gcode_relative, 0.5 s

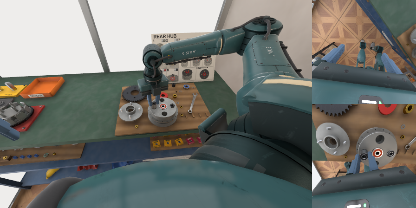R 387 -265 110, 0 0 -100, -29 -96 0, 23. L 377 177 261, 0 0 -100, 0 -100 0, 110. Base. Head -38 47. Camera 92 -49 484, 54 -42 -73, -61 -79 0

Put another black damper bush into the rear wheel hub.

T1 G91 G1 X-0.2 Y0.2 Z-16.5 A0.0 B0.0 C0.0 S0.0
